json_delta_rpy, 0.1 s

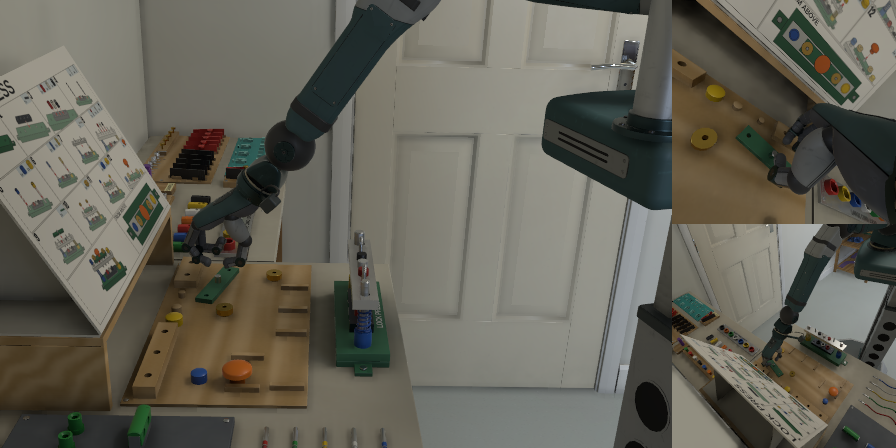R 351 612 32, 0 0 -100, 45 89 0, 9, tips 17 30 106, 18 64 108, 6 43 74. Base. Camera -768 759 558, 89 -27 -37, -28 -96 3

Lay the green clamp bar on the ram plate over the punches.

{"arm": {"position": {"x": 0.0, "y": 0.2, "z": -7.2}, "grip": 0.10}}
